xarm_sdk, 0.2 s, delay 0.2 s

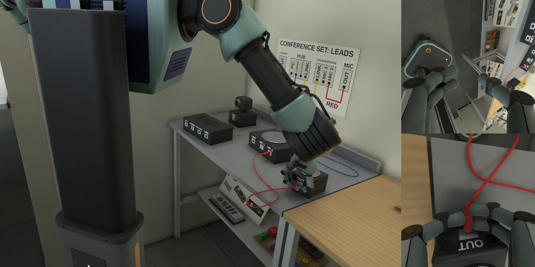R 362 -442 30, 9 16 -98, 53 83 18, 4, tips 0 -11 128, 12 9 130, -12 11 130. L 374 347 178, 13 -57 -81, 59 -62 52, 30, tips 0 24 146, 12 -23 147, -12 -23 147. Base. Camera -600 -439 608, 87 32 -39, 36 -93 3
right.set_servo_cartesian([362.0, -442.5, 30.2, 169.6, -0.8, 147.5])
right.set_gripper_position(29)
right.move_thumb(0.0, -11.4, 128.1)
right.move_index(11.5, 9.3, 129.9)
right.move_middle(-11.5, 10.6, 130.2)
left.set_servo_cartesian([373.9, 346.9, 178.3, 147.3, 14.7, 34.2])
left.set_gripper_position(200)
left.move_thumb(0.0, 23.9, 145.6)
left.move_index(11.5, -22.8, 146.8)
left.move_middle(-11.5, -22.8, 146.8)
base.move(0.0, 0.0, 0.0)

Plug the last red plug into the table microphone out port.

right.set_servo_cartesian([362.2, -448.7, 30.2, 200.1, -1.0, 146.7])
right.set_gripper_position(0)
right.move_thumb(0.0, 1.0, 120.2)
right.move_index(11.5, -1.7, 123.6)
right.move_middle(-11.5, -0.6, 123.9)
left.set_servo_cartesian([374.3, 346.7, 178.2, 147.3, 14.7, 34.2])
left.set_gripper_position(204)
left.move_thumb(0.0, 24.4, 146.0)
left.move_index(11.5, -23.1, 146.9)
left.move_middle(-11.5, -23.1, 146.9)
